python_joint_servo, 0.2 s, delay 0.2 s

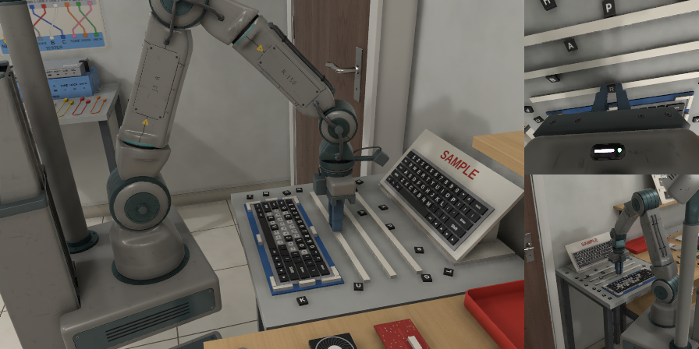R joints 4 15 -22 123 8 43 -12, 425 -159 22, 1 -1 -100, -33 -94 0, 15. Torso joints 346. Base. Camera -25 -799 518, 37 82 -44, 90 -43 -5
arm.servo_j([0.066, 0.264, -0.389, 2.142, 0.142, 0.752, -0.205])
arm.gripper.move(0.015)
torso.move(0.346)
base.move(0.000, 0.000, 0.000)

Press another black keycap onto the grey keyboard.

arm.servo_j([0.047, 0.218, -0.395, 2.156, 0.115, 0.780, -0.179])
arm.gripper.move(0.012)
base.move(0.000, 0.000, -0.001)
